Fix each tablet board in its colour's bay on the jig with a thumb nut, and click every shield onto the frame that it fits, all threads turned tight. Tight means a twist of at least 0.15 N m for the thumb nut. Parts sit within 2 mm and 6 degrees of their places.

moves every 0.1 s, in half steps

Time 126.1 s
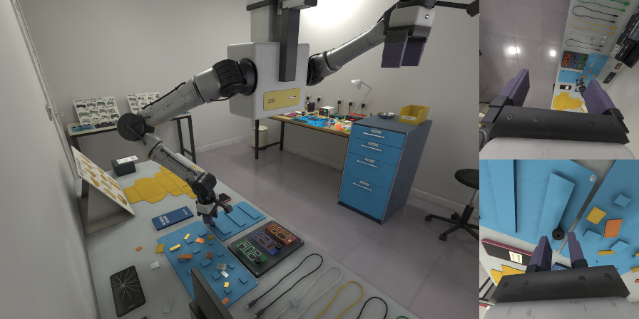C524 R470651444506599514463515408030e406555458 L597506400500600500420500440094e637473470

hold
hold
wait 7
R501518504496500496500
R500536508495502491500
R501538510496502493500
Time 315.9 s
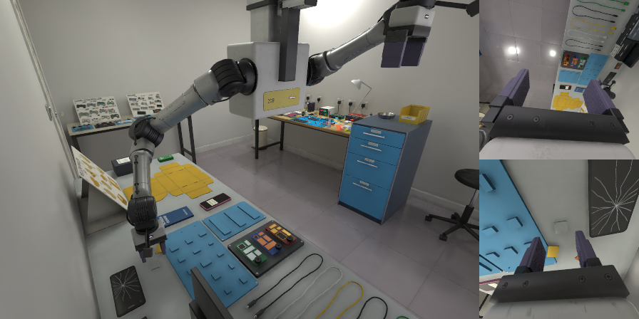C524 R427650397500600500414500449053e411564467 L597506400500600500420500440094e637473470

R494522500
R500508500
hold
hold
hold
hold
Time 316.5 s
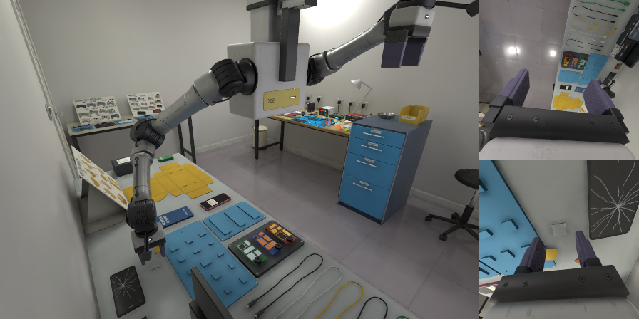C524 R426652397500600500414500449053e412565467 L597506400500600500420500440094e637473470

hold
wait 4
R500518500500502500482
R499534499
R501540499500502500500
R500534500500502500500
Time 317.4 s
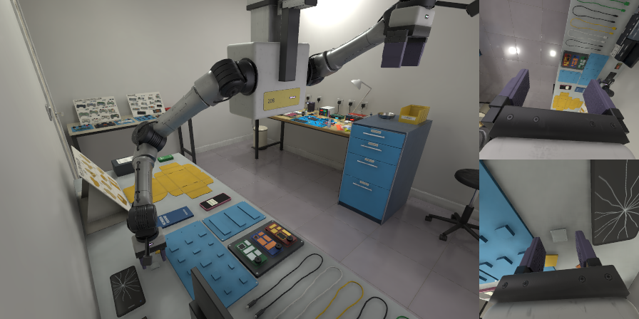C524 R426657397500600500413500450053e414568465 L598506400500600500420500440094e637473470

R500528500
R499520499
R500512500
hold
hold
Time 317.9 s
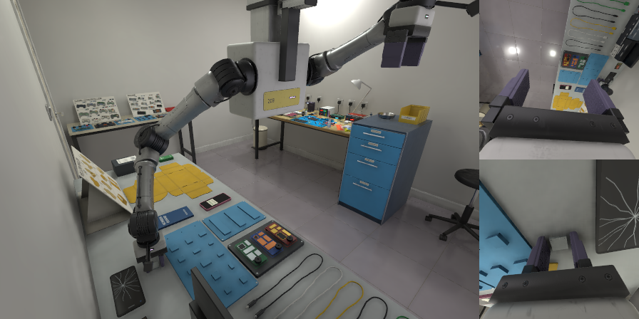C524 R426661396500600500413500451035e415571464 L597506400500600500420500440094e637473470

hold
R500502500500500500481
hold
hold
hold
hold
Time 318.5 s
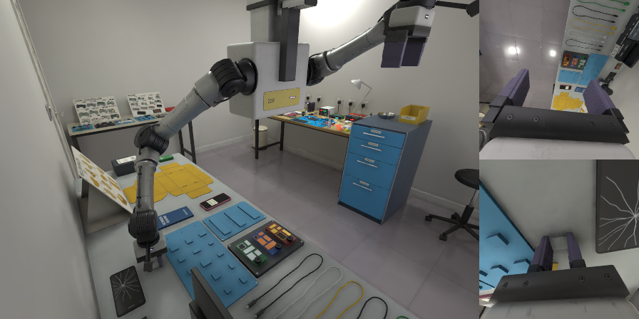C524 R426661397500600500413500451026e415571464 L597506400500600500420500440094e637473470

hold
hold
R500480500
R504456501e486480514
R520434503500496500500e481472518
R544430508
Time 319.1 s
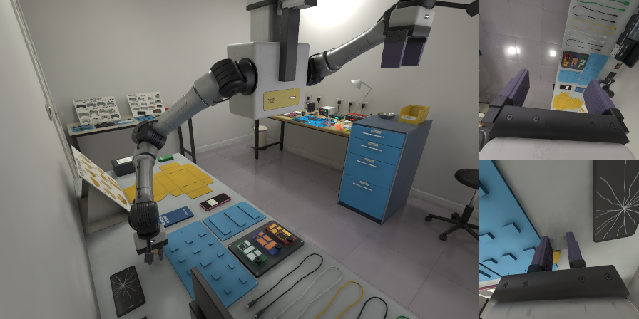C524 R429651397500600500414500449026e413567467 L597506400500600500420500440094e637473470

R579452516500494500500
R607482522500494500500
R624500525500494500500
R625500524501494499500
R623500524501494499500
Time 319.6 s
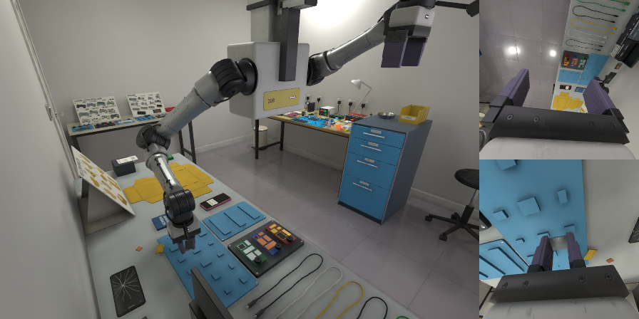C524 R457647403500600500416500445026e416571468 L597506400500600500420500440094e637473470

R620500524500494500500
R621500525499494499500
R621500525500494497500
R618500525501494499500e561560488
R613502522500494500500
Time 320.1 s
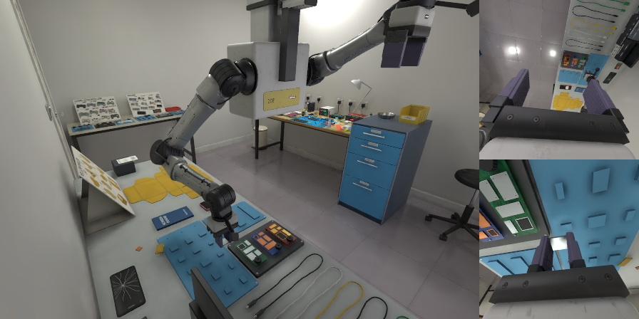C524 R489647409500600500419500441026e428585465 L597506400500600500420500440094e637473470

R596508519500496500500
R572514514500496500500
R539524509501496499500
R514530503
R501522501500498500500
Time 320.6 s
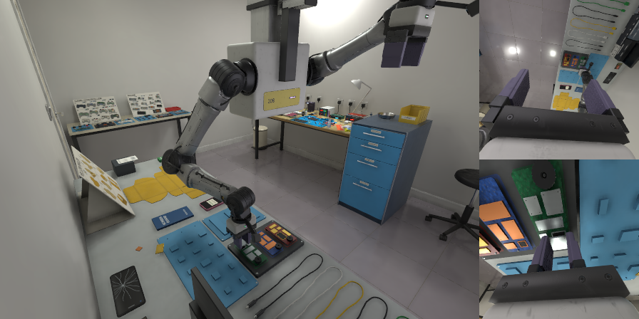C524 R502653412500600500421500438026e439593463 L597506400500600500420500440094e637473470

hold
hold
hold
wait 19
R500508500501500499500
R499512499503500497500
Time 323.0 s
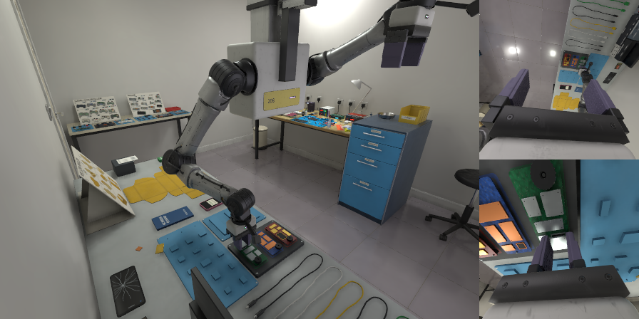C524 R502654412501600500422501438026e439593463 L597506400500600500420500440094e637473470

R500514500
R500510500500500500510
R500506500500500500505
hold
hold
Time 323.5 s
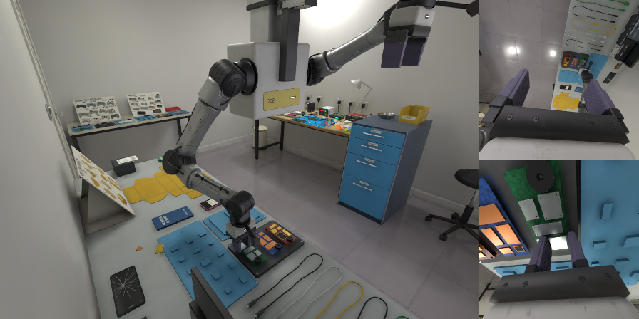C524 R501655411501600501422502438035e439593463 L597506400500600500420500440094e637473470

hold
hold
hold
hold
hold
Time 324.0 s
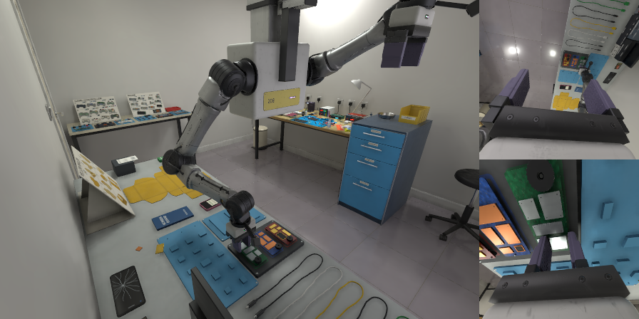C524 R501655412501600501422502438031e439593463 L597506400500600500420500440094e637473470

hold
hold
hold
hold
hold
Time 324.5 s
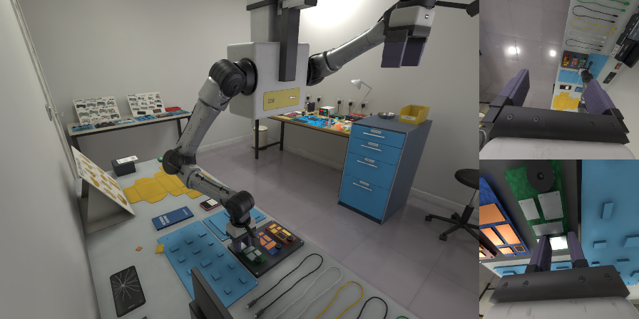C524 R501655412501600501422502438031e439593463 L597506400500600500420500440094e637473470

R501496501499500501500
R501490501497502503475
hold
hold
hold
